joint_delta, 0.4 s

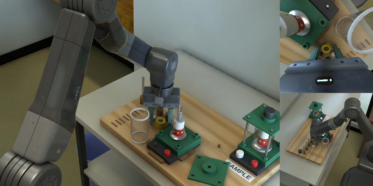R joints -17 45 86 0 49 -28, 564 88 54, -1 0 -100, -71 71 1, 46. Torso joints 457. Base. Camera -182 -663 946, 53 60 -59, 75 -66 0

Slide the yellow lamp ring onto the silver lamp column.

R498499502494497505479 B500500500
